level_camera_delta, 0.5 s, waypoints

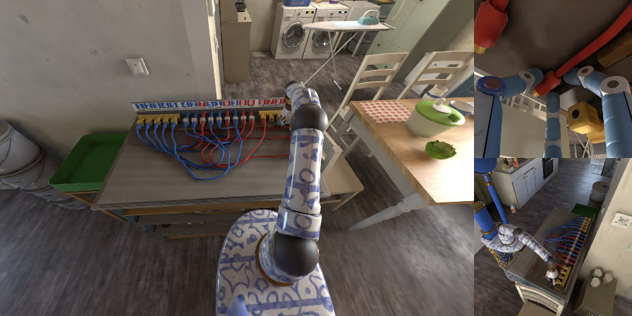R 300 618 698, 20 97 14, -28 -8 96, 29, tips 0 -22 147, 20 12 146, -19 11 146. Base. Head -4 53. Camera 650, 0 80 60, 100 0 0

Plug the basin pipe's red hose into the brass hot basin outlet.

R502505499499500499481t500527486i469482481m531482481 B500500500
